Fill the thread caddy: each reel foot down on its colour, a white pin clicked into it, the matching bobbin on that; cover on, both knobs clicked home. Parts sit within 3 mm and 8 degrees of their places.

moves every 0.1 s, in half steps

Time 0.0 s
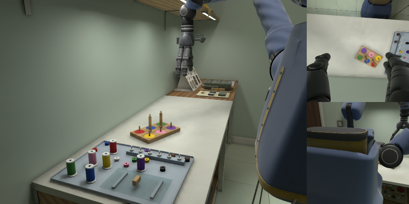C515 R540538531500600500462500408152t500408677i515590678m485590678e640433576

R502498496
B499502500
B497508500
B495515500
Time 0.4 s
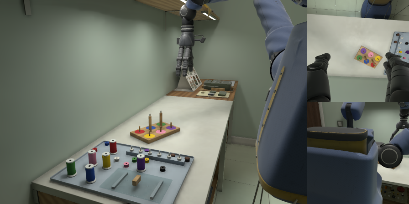C515 R540538529500600499461499408152t500408677i515590678m485590678e640433575

B492524500
B489532500
B486539501
B484545501
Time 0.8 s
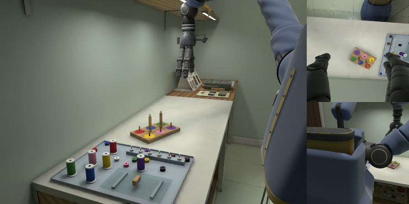C515 R539538513500600500462500408152t500408677i515590678m485590678e639432561

B482551501
B480557500
B478562500
B477566501
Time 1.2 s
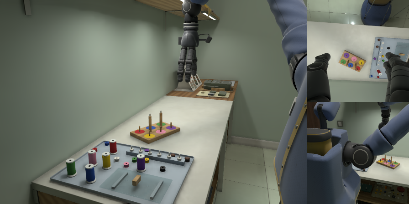C515 R538538492500600500462500408152t500408677i515590678m485590678e637432537

B476568501
B475570501
B475570501
B475570501
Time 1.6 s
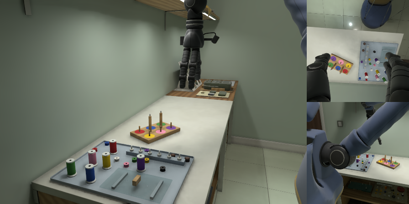C515 R536538461500600500462500408152t500408677i515590678m485590678e635433507

B476568501
B477567501
B478563500
B479559500
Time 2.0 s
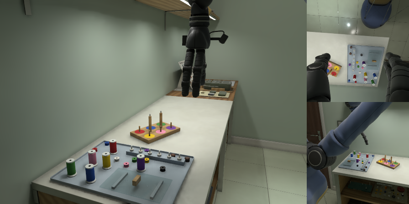C515 R534538428500600500462500407152t500408677i515590678m485590678e634433478

B481555501
B483549501
B485541500
B487535500
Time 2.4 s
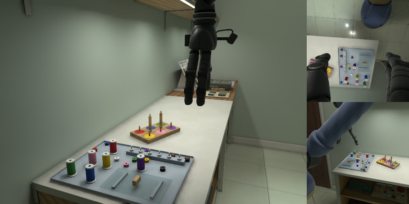C515 R533538409500600500462500407152t500408677i515590678m485590678e633433456

B491528501
B493520501
B496511500
hold
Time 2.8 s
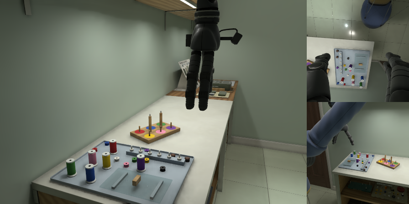C515 R532538400500600500462500407152t500408677i515590678m485590678e632433447

hold
hold
hold
hold
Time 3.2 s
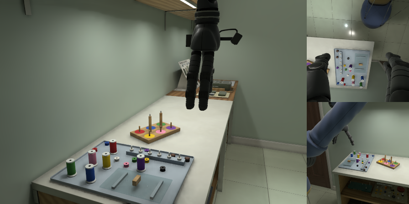C515 R532538400500600500462500407152t500408677i515590678m485590678e632433446

hold
hold
hold
R502496496
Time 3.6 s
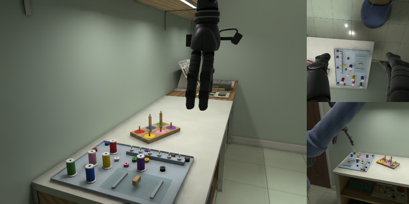C515 R532538400500600500462500407152t500408677i515590678m485590678e632433447

R502488496e502496505
R502476496e502482505
R502462496e502468505
R502452496e503462503
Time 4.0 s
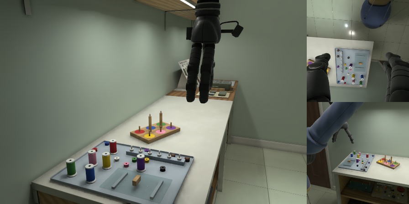C515 R532532400500600500462500407152t500408677i515590678m485590678e632428446

R502442496e506458501
R501444498e504458500
R499450497e503460503
R500456496e500462504
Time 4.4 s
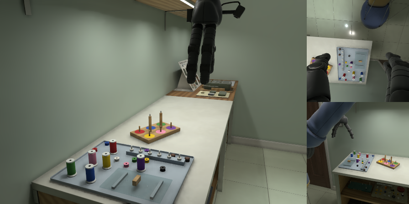C515 R532522400500600500462500407152t500408677i515590678m485590678e632419446

R502454496e502462505
R502454496e502460505
R502454496e502462505
R502456496e502462505
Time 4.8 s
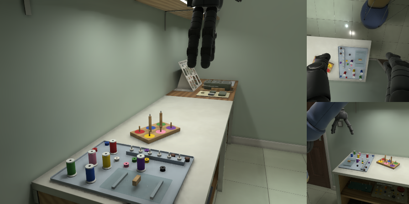C515 R532512400500600500462500407152t500408677i515590678m485590678e632409446

R501454498e502462505
R501454498e502462505
R502454496e502462505
R502452496e502460505
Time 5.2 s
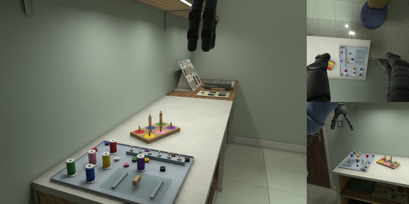C515 R532503400500600500462500407152t500408677i515590678m485590678e632400446

R502456496e499462506
R502466496e498468510
R502482496e499484508
hold
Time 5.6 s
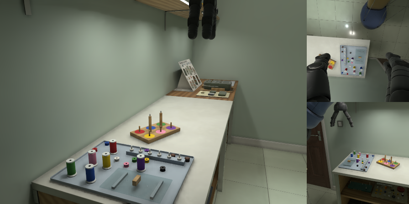C515 R532498400500600500462500407152t500408677i515590678m485590678e632393447

R502498496
hold
hold
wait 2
R501496498
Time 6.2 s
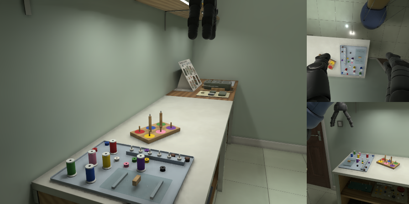C515 R532498400500600500462500407152t500408677i515590678m485590678e632393446

R502496501
R503496503500502500500
R504496506
R504494506501502503500
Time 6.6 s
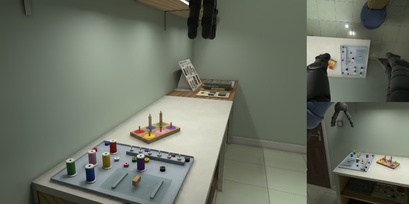C515 R533498401500600500462500408152t500408677i515590678m485590678e633393447

R503494508501504503500e520506504
R504494511499504502500e520506504
R505494513499504502500e522508505
R506494516501504503500e523510508
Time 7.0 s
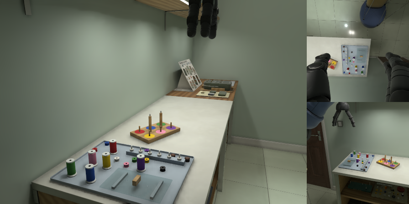C515 R533497405498600499459498409152t500408677i515590678m485590678e636394447

R508494517501504503500e524510506
R507492518501504503500e525510507
R506492520500506504500e527512508
R508492521498506504500e529512508
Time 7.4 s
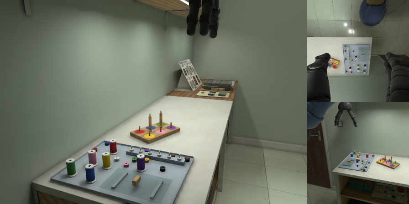C515 R535496409495600499456497410152t500408677i515590678m485590678e641395448

R509492524498506504500e532514507
R510494526500506504500e532516507
R512494527500508504500e534516506
R514494528500508504500e534518508
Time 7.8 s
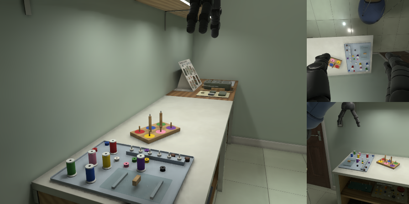C515 R537495416493600498451495413152t500408677i515590678m485590678e648397449

R513496530500508504500e535520509
R513496530498508504500e535520509
R514496532498508504500e536522507
R516496533498508504500e538524508
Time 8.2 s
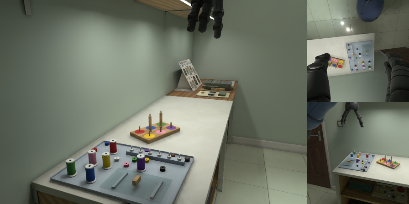C515 R539495423489599497447492416152t500408677i515590678m485590678e655401450

R516498533500508504500e539526511
R518498534499508506500e540526509
R518502534498508505500e542528510
R520502535498510505500e542532510
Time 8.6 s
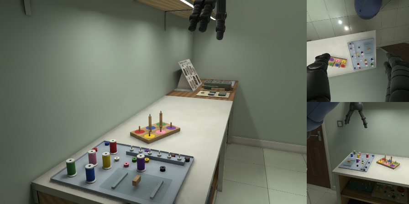C515 R543496431485599495442488419152t500408677i515590678m485590678e663406451

R520504535498510504500e539534511
R520504535498508504500e539536511
R519506537498508505500e539536511
R520508535496508505500e541538511
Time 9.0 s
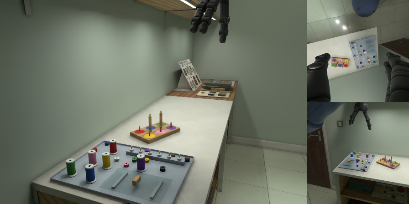C515 R546497438482598494438484423152t500408677i515590678m485590678e671412453

R520512535496508505500e538542512
R520514533496508505500e536544512
R519514532496508505500e536544512
R518516530496508505500e532546512
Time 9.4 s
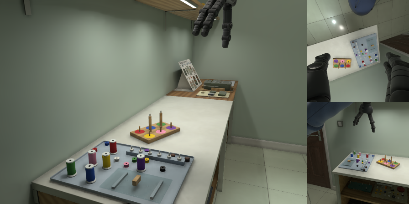C515 R550501447477597491434478428152t500408677i515590678m485590678e679421455

R518520530496508505500e529550513
R518522530496506505500e529550513
R517524527496506505500
R515526526497506503500
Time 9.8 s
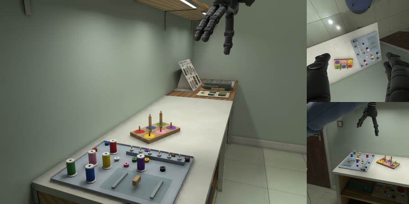C515 R554506453473596488432472432152t500408677i515590678m485590678e685431458

R513530525497506503500
R510530522494506504500
R507532518494504504500e518556514
R507532518495504502500e513554515
